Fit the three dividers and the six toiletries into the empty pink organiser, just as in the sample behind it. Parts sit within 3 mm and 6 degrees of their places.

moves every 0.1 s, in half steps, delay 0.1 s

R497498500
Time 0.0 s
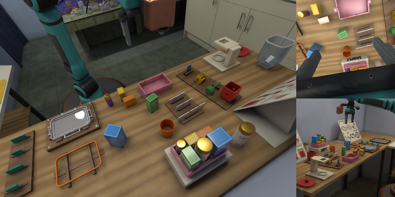C549 R490562370500600500589500546110

R506500497499502499500
R518502487497508497500
R537512477494516497500
R551524469490526496494
R559538463487536496500
R559550460484542496485
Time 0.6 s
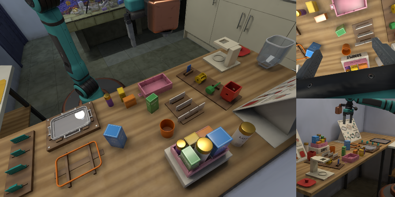C549 R495564367501600498592500540104

R555554462483546494500
R548558466480546494485
R544558470479548496500
R538558473480548497485
R535556473480548500500
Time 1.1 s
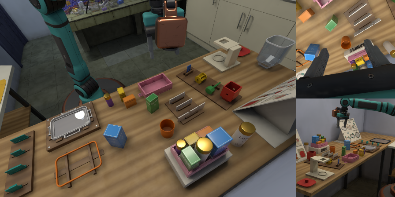C549 R506575360501599486599500511074

R534556474480548500485
R532556476480548503500
R528554477480548503485
R528554477482548504500
R528552477482548504494
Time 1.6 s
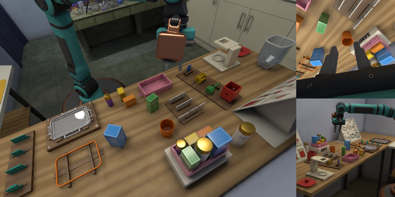C549 R513586355494596474598500478029

R527552479482548507500
R527554479483548509500
R527556479483548509500
R527560479484548510500
R525562480484546513500
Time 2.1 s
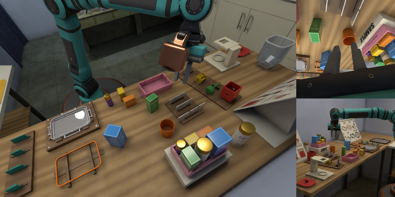C549 R519597350480592467585500448023

R527566482484546513500
R528572480486548514500
R528580480486548514500
R527584479489544514500
R525586480492536511500
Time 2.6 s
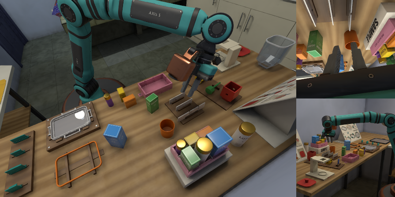C549 R525613346459586468562500421023

R520578483494526509500
R516564487
R508544491
hold
hold
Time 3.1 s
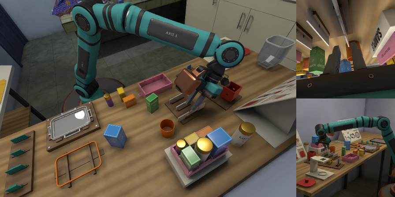C549 R529626343451582471550500413023

hold
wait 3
R497494500
hold
hold
hold
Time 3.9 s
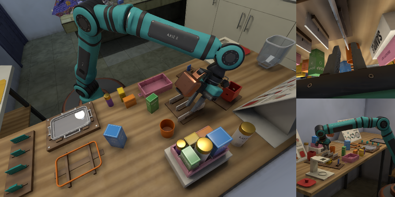C549 R529627342451582472550500413023

R496498501
R494512500
R492528497
R492538497
R492540497
R493528499
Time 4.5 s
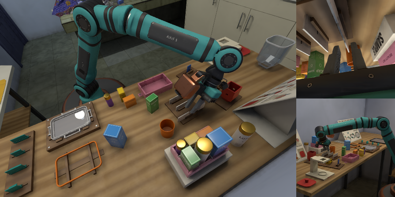C549 R528630342451582472550500413023

hold
hold
hold
R497498500500500500477
hold
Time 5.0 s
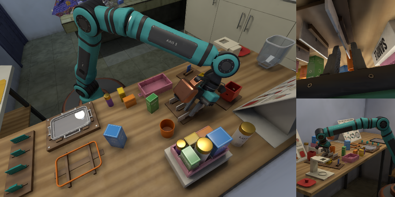C549 R528634342451582471550500413023

hold
hold
hold
hold
R499478501
R499458501
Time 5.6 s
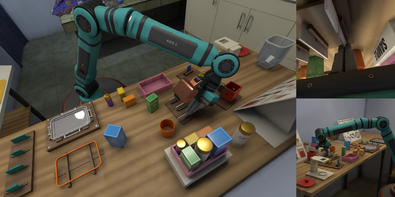C549 R528634342451582472550500413002

R497444503
R496446501
R497460500
R497478500
hold
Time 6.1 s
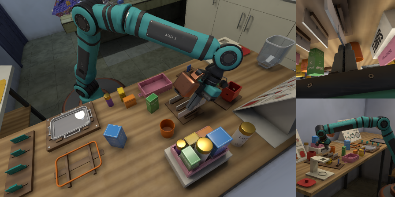C549 R528626342451582472550500413002

hold
hold
R493482507500496500500
R489470514500490500500
R479462524500472500500
R472464534500454500500
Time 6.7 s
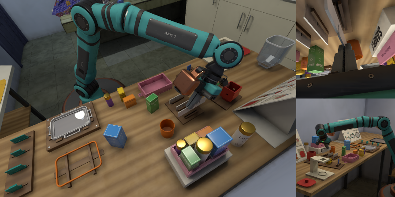C549 R527624342451582471551500414002

R468472541500436500500
R466480543499426499500
R469486543500420497500
R470490541500418497500
R475492540500416500500
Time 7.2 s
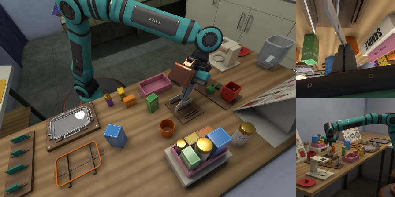C549 R522620349466582454581500441002

R477494540500416500500
R479494538499416499500
R479494538500418497500
R479494538500418497500
R480496540501418499500
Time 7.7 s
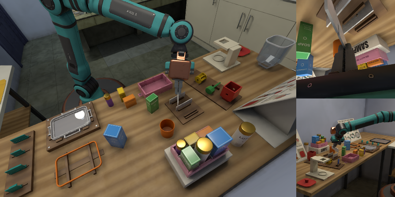C549 R518619357496582443600501493002

R480496540501418499500
R480496542501418499500
R480494542500416497500
R479494544500416497500
R479494544500418497500
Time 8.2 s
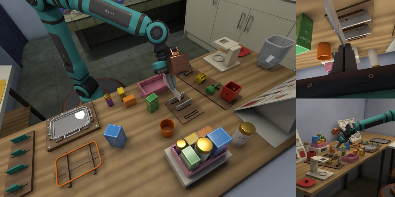C549 R514619365526583450588501547002

R478494545501418499500
R478494545501420499500
R476496547501420499500
R475496548501420499500
R473496550501418499500
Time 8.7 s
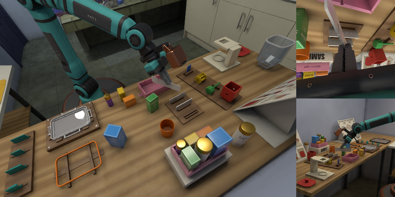C549 R510618373548583471550501586002

R470494552501416499500
R466496554501416499500
R463498560501416499500
R461502562503418500500
R459506564503422500500
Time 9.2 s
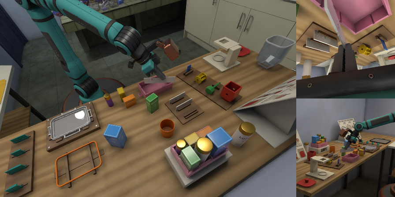C549 R505619383556583500497501600002

R458512560504432499500
R465520550503450500500
R475526534503470500500
R486522520
hold
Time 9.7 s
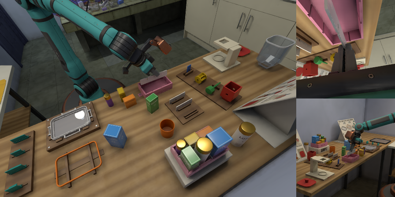C549 R498622394551582524457501590002

hold
R496500501
hold
hold
R499506501
R500512500
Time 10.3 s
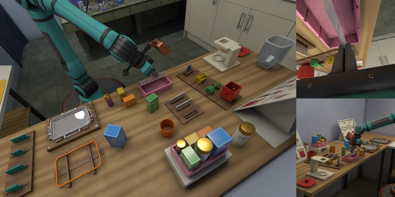C549 R497624395551582525455500589002

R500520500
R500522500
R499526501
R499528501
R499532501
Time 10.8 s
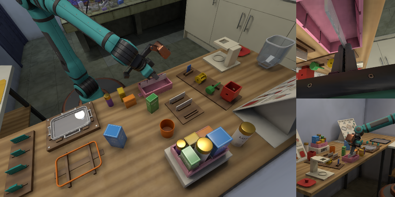C549 R497628395551582525455500589002

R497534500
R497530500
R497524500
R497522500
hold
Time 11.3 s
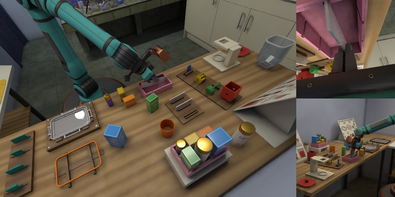C549 R497632395552582526455501589002

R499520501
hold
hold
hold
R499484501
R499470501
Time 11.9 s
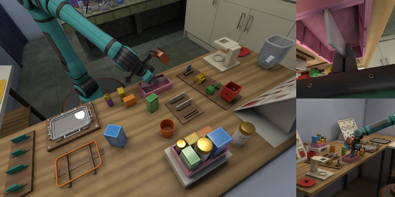C549 R497635395551582526455500589002

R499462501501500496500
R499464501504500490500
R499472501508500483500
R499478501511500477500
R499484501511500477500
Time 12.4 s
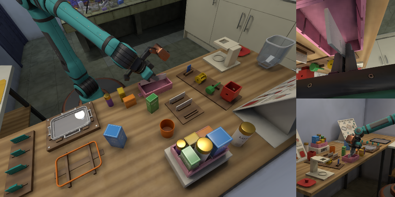C549 R497630395554580527455500589002

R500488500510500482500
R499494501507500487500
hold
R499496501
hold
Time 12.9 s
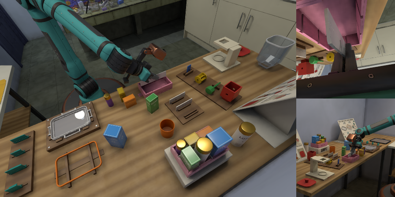C549 R498628395562571532455500589002

hold
R499504501
R499510501
R499516501
R499516501
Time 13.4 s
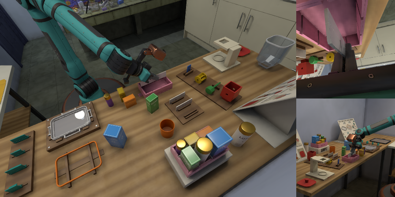C549 R498630395563571532455500589002

R499516501
R497514500
R497510500
hold
hold
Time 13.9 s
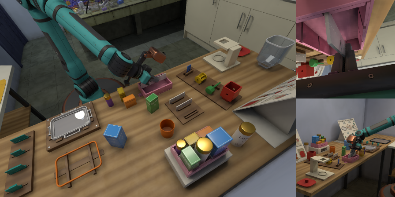C549 R498632395563571532455500589002

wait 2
R499508501
R499518501
R499526501
R499528501
R499524501
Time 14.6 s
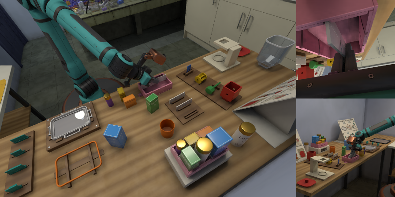C549 R498635395563571532455500589002

R499520501
R497512500
hold
hold
hold
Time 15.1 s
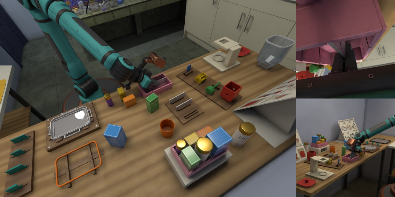C549 R498639395563571532455500589002

R499500501500500500514
R499500501500500500512
hold
hold
R499496501
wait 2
R497478500
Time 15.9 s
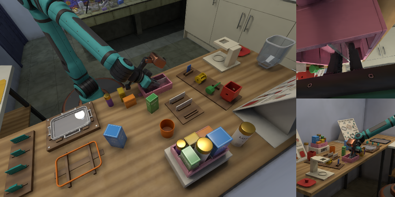C549 R498639395563571532455500589014

R497456500
R497422500
R501400496
R517390477497500506500
R534400452493498513507
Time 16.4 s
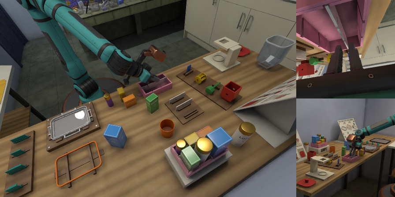C549 R498628395563571532455500589014

R555432425489496523500
R568466404485494530500
R576498392480492534500
R577516391480494534500
R572528402483494528500
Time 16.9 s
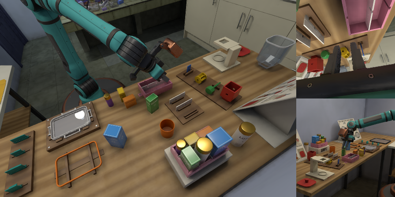C549 R509618379548583527452500588021

R563534419489496520505
R545538449493498510500
R527538473
R511528491497500500497
hold
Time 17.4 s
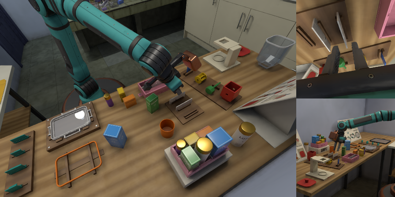C549 R519626366538590522450500587026

hold
hold
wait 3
R501508504
R504518507
R507528507
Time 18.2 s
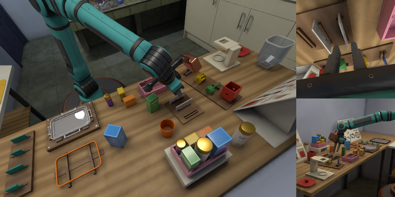C549 R520627366538590522450500587023

R507532507
R507532507
R506528506
R504518504
hold
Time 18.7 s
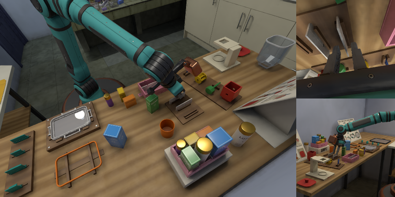C549 R522634367538590522450500587023

hold
hold
R499496501500500500477
hold
hold
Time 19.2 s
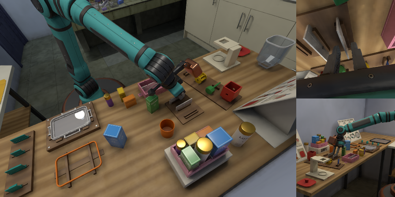C549 R522635367538590522450500587013

hold
hold
hold
R497478500
R497458500
R497446500
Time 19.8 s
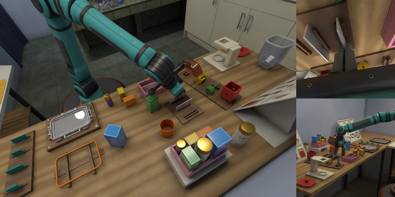C549 R522634367538590522450500587002

R496446501
R497462503
hold
hold
hold
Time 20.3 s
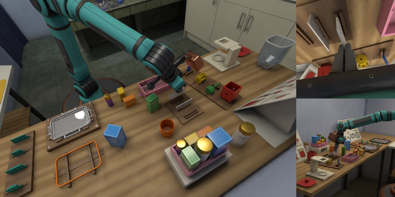C549 R522626368538590522450500587002

hold
R492484503500502500500
R484470507500508500500
R470462516500524500500
R459464521500542500500
R449472526500560500500
R446480526499570499500
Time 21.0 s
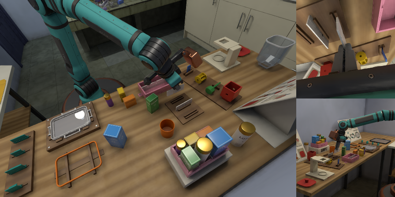C549 R519622369540590518459500591002

R448486524499576499500
R449488523499578499500
R449492520499578499500
R451492519499578499500
R451494519500578500500
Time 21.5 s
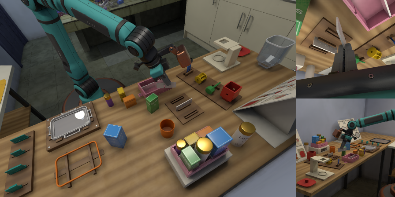C549 R509620374544590497507500600002

R449494520500578500500
R448496521500580500500
R446498523499580499500
R442500524499580499500
R439502527499578501500
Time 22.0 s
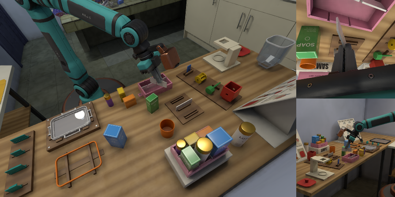C549 R500619378536590475557500582002

R438508528500572500500
R442514527500562500500
R453524521500542500500
R468528516
R482522510
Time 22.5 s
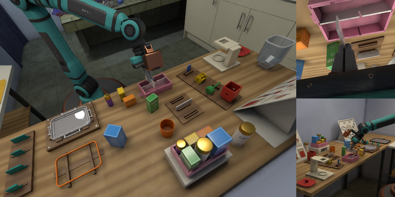C549 R489622383522590461587499549002

hold
R496504501
hold
hold
hold
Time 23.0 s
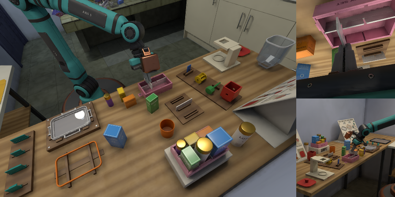C549 R487625384520590461589500545002

R497506500
R497516500
R497524500
R499530501
R499536501
R499540501
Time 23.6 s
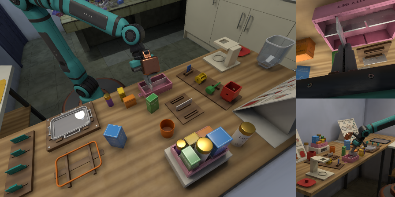C549 R487628383520590461589500545002

R497538500
R499530501
R497518500
hold
hold
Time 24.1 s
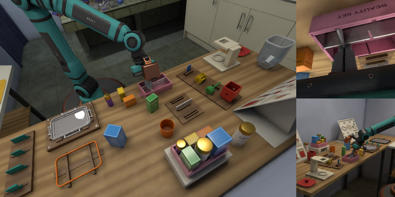C549 R487635383520590461589500545002

hold
R499498501500500500515
R499498501500500500512
hold
hold
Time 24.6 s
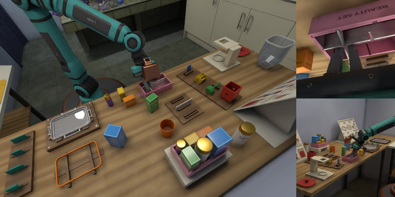C549 R487636383520590461589500545014

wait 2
R497478503
R497456503500502500500
R503434500500514500500
R511424494500526500500
R525428483500540500500
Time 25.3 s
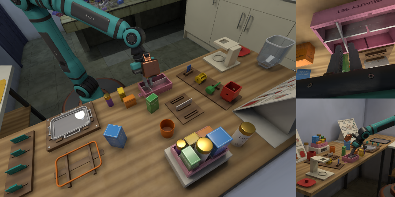C549 R487629384519590460591500542014

R534440474500546500505
R541458467500550500500
R545470466500552500500
R545482466499552501500
R542490466499554501500
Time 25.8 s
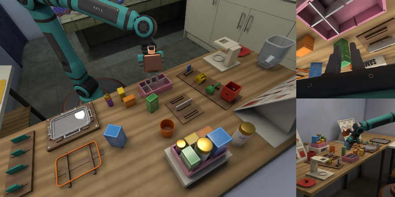C549 R494620378506590457599499512019

R539496466499552501500
R538498467500552500506
R540500469500552500500
R538500470500552500500
R538500470500552500500
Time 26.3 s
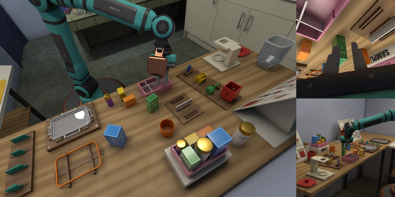C549 R503619372490590458597500477025

R538500470500552500500
R540500469500552500500
R542500469499554501500
R544502467499554501503
R545502466500552500500
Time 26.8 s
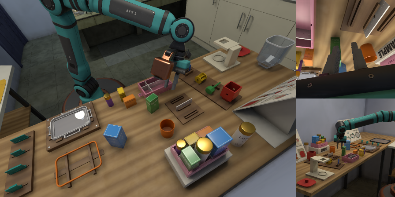C549 R511620366476590464583500444025

R548506466500552500497
R551508463500550500500
R552516462500548500500
R551522460500542500500
R537528466500530500500
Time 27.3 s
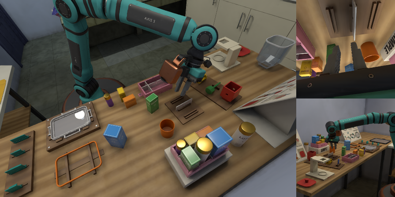C549 R521622358465590474559500419023

R521532476500518500500
R507524487
hold
hold
hold
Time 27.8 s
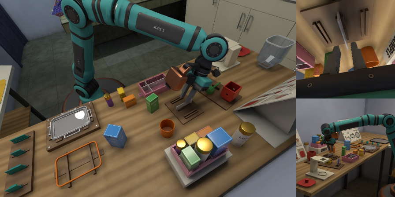C549 R525627354462590478550500413023

hold
R496508499
R492518497
R489528494
R487530493
R487530496
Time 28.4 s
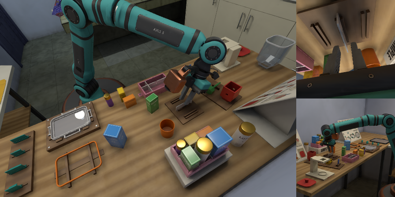C549 R524630354462590478550500413023

R489526497
R492516497
hold
hold
hold
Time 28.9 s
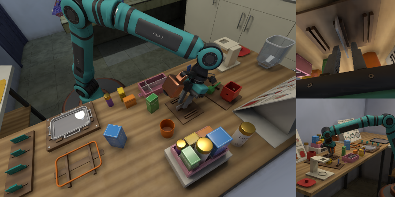C549 R523635353462590478550500413023

R499498501500500500477
hold
hold
hold
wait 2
R497478500
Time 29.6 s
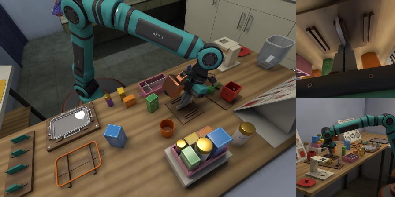C549 R523635353462590478550500413002

R497460500
R497446500
R497446500
R499460501
hold
